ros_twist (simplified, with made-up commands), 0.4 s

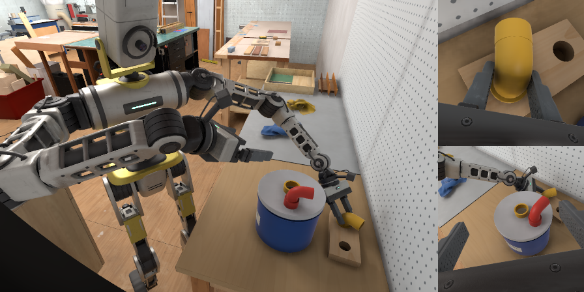R 449 116 436, -3 89 -46, 100 3 0, 110. L 569 487 49, 74 -9 -66, -13 -99 0, 39. Base. Camera 789 -189 732, -69 46 -56, 56 83 -1

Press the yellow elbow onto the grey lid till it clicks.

right_twist: {linear: {x: 0.000, y: 0.000, z: 0.000}, angular: {x: 0.00, y: 0.00, z: 0.00}}
right_gripper: {position: 0.110}
left_twist: {linear: {x: -0.001, y: 0.021, z: 0.116}, angular: {x: 0.00, y: 0.00, z: 0.00}}
left_gripper: {position: 0.030}
cmd_vel: {linear: {x: 0.000, y: 0.000}, angular: {z: 0.000}}
